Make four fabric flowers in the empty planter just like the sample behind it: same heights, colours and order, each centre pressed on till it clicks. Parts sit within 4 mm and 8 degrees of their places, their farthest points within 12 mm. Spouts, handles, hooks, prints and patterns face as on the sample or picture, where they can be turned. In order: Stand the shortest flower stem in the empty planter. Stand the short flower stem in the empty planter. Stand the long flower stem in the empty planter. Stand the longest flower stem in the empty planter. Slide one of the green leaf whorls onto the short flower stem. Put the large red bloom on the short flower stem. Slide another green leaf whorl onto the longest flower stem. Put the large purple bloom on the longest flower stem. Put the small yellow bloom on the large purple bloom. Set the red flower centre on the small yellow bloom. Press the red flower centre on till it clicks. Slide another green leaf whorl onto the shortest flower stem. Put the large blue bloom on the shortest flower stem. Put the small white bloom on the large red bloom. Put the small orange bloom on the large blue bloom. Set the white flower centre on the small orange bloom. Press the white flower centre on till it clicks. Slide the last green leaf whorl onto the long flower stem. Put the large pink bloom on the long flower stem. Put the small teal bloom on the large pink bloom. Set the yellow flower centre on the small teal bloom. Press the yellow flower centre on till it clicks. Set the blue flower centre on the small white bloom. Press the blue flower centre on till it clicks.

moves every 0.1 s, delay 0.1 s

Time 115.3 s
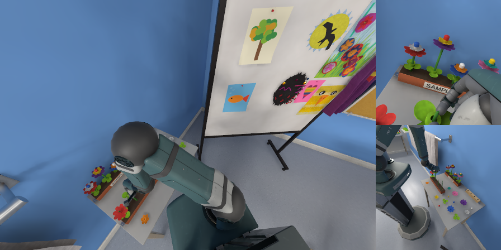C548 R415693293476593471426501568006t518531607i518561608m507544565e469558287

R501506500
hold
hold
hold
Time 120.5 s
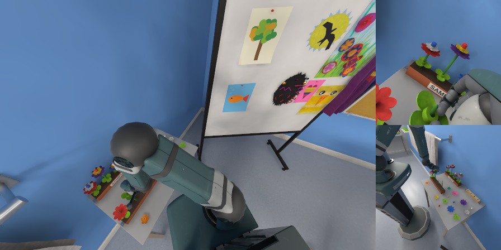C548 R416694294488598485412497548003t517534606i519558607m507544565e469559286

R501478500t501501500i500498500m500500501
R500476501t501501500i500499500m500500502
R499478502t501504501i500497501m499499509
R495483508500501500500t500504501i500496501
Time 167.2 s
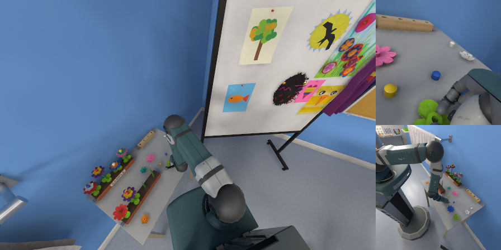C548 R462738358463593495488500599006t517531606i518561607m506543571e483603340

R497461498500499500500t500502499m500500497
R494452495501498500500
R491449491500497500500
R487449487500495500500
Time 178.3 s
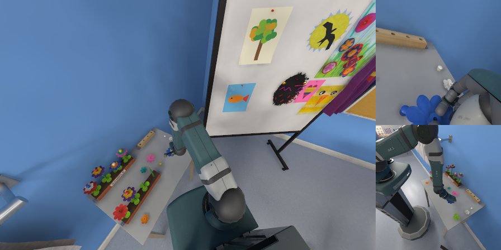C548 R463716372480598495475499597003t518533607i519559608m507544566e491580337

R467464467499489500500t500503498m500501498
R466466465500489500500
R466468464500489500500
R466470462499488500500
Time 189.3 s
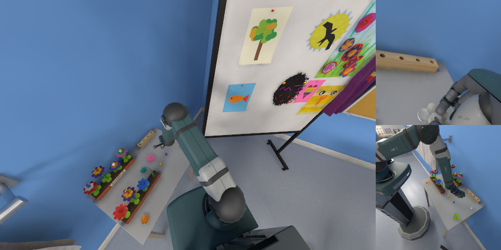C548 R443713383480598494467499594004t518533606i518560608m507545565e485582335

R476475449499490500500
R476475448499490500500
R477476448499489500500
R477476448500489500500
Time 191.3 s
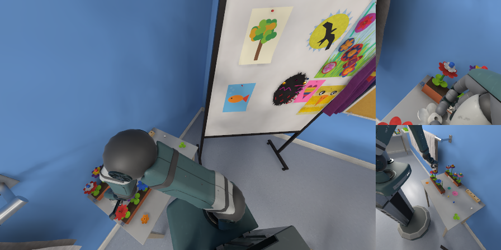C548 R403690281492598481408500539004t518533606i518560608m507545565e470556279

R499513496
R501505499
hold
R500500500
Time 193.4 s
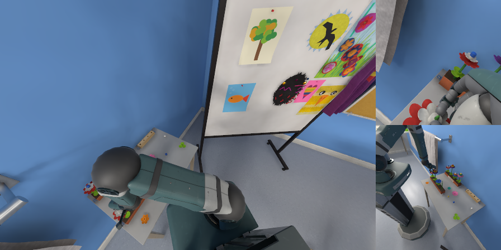C548 R405704274492597479407500537004t518533606i518560608m507545565e459568276

Rt500501500i500499500m500500499
Rt500499500i500501500m500500501
Rt500496501i500503500m500500501
Rt500494501i500505500
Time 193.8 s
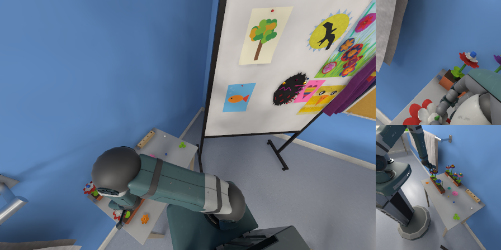C548 R405704274492597479407500537005t518533606i518560608m507545565e459568276

Rt500496500
Ri500503500m500499503
Ri499502500m500499505
R500499500m500499507
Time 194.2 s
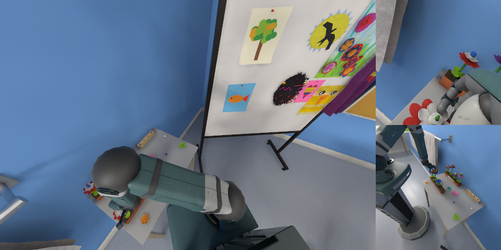C548 R405704274492597479407500537011t518528606i518565608m507544567e459568276

R500494500
R501489499m500500504
R503486490500498499500
R504488478500495499500
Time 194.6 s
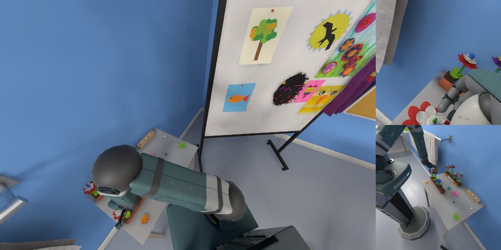C548 R405702274492597479407500536011t518528606i517566608m507543573e460567276

R508496465500493498500
R514506458499491497500
R521517462499492497500
R527526472499494496500
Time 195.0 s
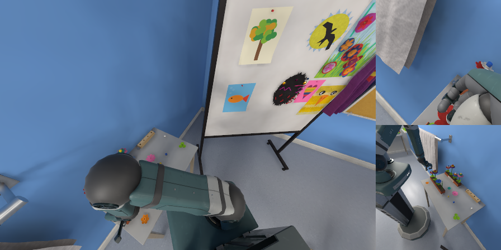C548 R410701260497598478404503526011t518528606i517566608m507543574e462564269

R531534487499498496500
R532538500499501495500
R531539512499504495500
R529538520499506496500
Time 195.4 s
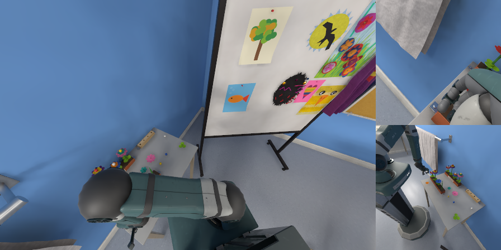C548 R422715256504597477403509524011t518528606i517566608m507543574e456573265

R527536525499508497500
R523533525500508498500
R516525520500506499500
R509517513500504499500
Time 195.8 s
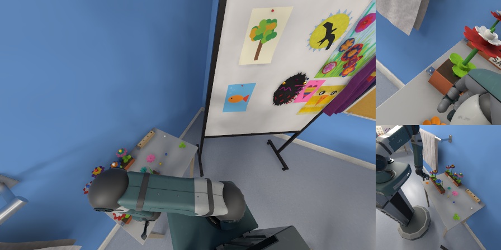C548 R433730265505597476407513534011t518528606i517566608m507543574e449586271

R504509507
hold
hold
hold
hold
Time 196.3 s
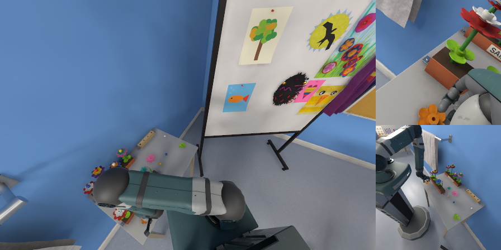C548 R434733268505597476408514536011t518528606i517566608m507543574e447591274

hold
R497503502
R495507503500501500500
R494509504
R496510503
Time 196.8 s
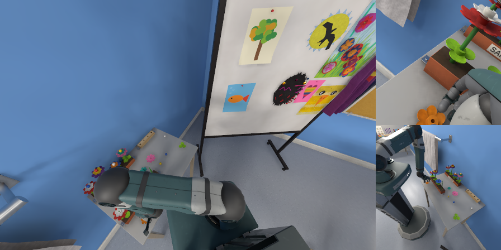C548 R433735268505597476408514537011t518528606i517566608m507543574e447593274

R498509502
R500508501
R500507500
R500505500
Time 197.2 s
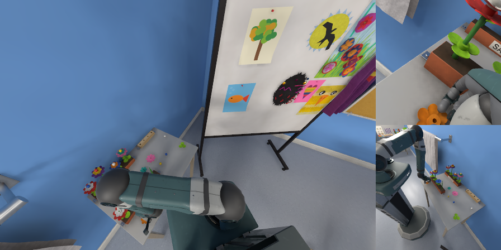C548 R432738269505597476408514537011t518528606i517566608m507543574e446596275

hold
hold
Rt500505500i501495500
hold
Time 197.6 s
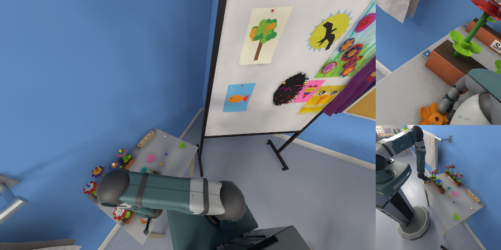C548 R432739269505597476408514537011t518528606i517566608m507543574e446597275

Ri501495500
Ri500495500
Rt500499500i500495500
Rt500498500i500499499
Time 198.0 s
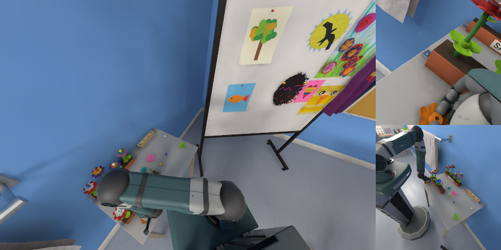C548 R432739269505597476408514537004t518532606i518560608m507543574e446598275

Rt500501499i500498498m500500498
Rt500503498m500500497
R500499500t500504498i500497499
R499494500m500500497
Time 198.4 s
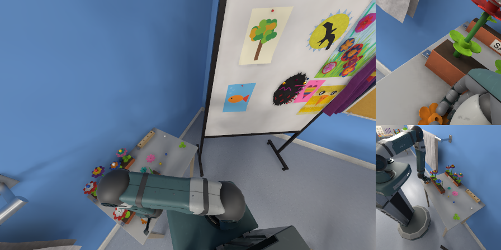C548 R432739269505597476408514537004t518532606i518559607m507543572e446598275

R499487502500501500500i501496499m500500497
R501476510500503500500t500502499m500500497
R503467519500506500500m500500497
R508462529500509500500
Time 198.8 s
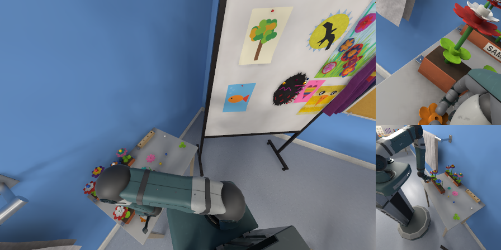C548 R432732272504597476409514540003t518533606i518560608m507543569e447592276

R513462537500511500500m500500497
R515464543500513500500
R515465546500514500500
R512467548500515500500m500501499
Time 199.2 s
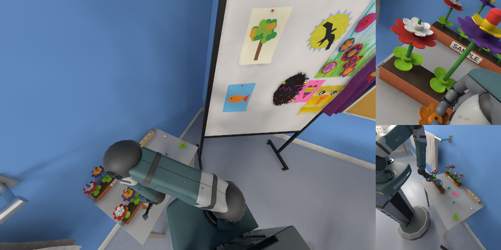C548 R436717286500597475417514554003t518533606i519560608m507544565e455577287

R508468550500514500500
R499471551500513499500
R490474550500511500500
R476482544500508500500
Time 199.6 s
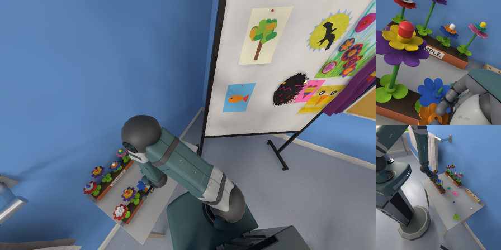C548 R437704306495597475429514569004t518533606i519560608m507544565e468564297

R467489535
R468496522
R477500510501499500500
R488501503
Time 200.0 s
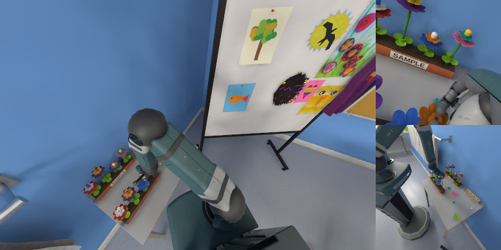C548 R426701318494597476433514573004t518533606i519560608m507544565e472561301

hold
hold
R500500500500500500500
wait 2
R502501496501498501500
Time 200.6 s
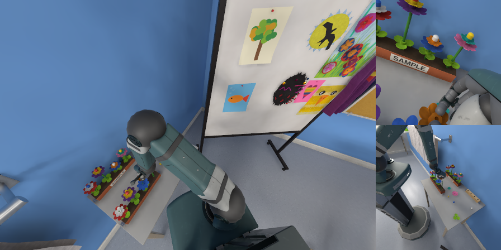C548 R423701318494597476432514572004t518533606i519560608m507544565e471562301

R503502492502496501500
R504503489504494503500
R504503489506493504500
R503504490507493505500
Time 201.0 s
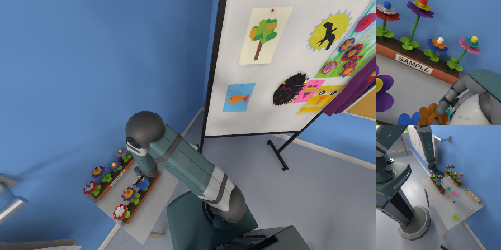C548 R425702315493598480428509568004t518533606i519560608m507544565e470562300

R502504492506493505500t500501499i501495497
R502505493505495504500
R502506495503496503500
R501506497
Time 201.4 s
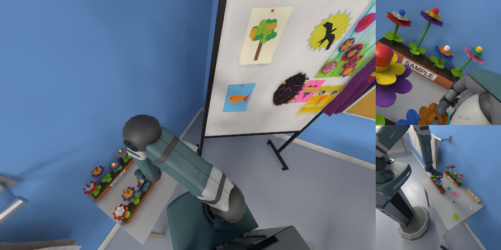C548 R425703312488598487422499562004t518533606i519559608m507544565e468565299

R500504499
R500504500500500500500
R500505500
R500507500
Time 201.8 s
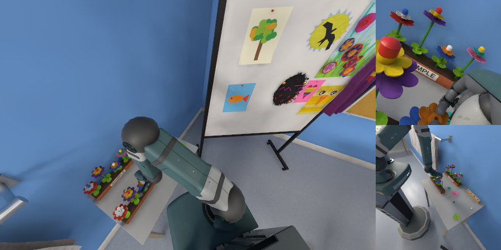C548 R425705312488598488421498561004t518533606i519559608m507544565e466567299

R500509500
R500511500
R500512500
R501508500
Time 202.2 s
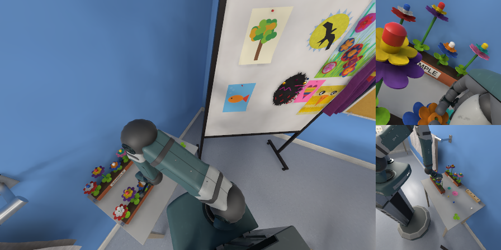C548 R425709312488598488421498561004t518533606i519559608m507544565e464570300

hold
hold
hold
Ri500496498
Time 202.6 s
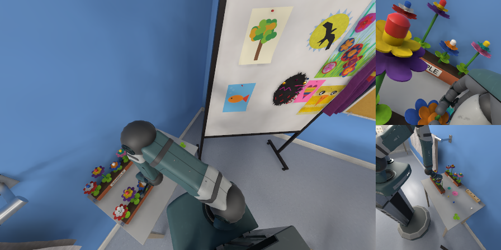C548 R426711312488598488421498561004t518533606i519559608m507544565e463572301

Rt500501500i500499500
R500499500t500499500i500501500
Rt500496500i500503500
Rt500494500i500505500
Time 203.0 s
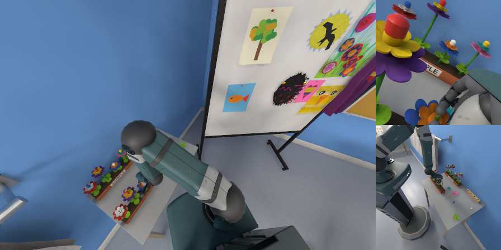C548 R426711312488598488421498561005t518532606i519560608m507544565e463572301

Rt499493501i499507499m500499504
Rt499497500m500500506
Rm500499507
R500499501m499500506
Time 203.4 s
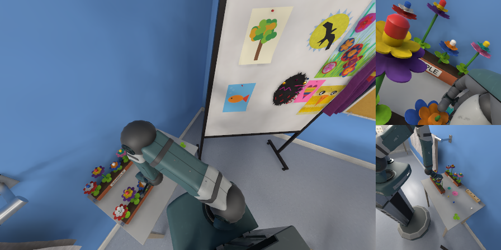C548 R426711312488598488421498561014t517526607i518567607m507544569e463572301

R500493501
R501483502
R503469508500502500500m500500501
R506459516500504500500
